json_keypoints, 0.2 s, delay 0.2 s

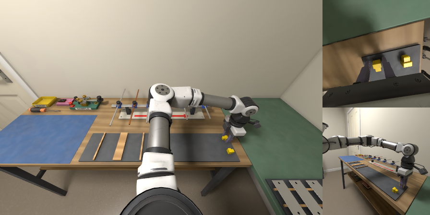R 617 -354 823, 0 0 -100, -100 1 0, 33. Base. Head 0 42. Camera 254 0 1367, 74 0 -67, 0 -100 0
{"arm": {"points": [617.7, -353.7, 942.6, 643.7, -354.3, 822.5, 590.9, -353.9, 822.7]}, "base": [0.0, 0.0, 0.000], "head": [0.002, 0.731]}

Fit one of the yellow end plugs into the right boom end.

{"arm": {"points": [617.4, -353.9, 942.9, 633.0, -354.4, 822.8, 601.2, -354.2, 822.9]}}
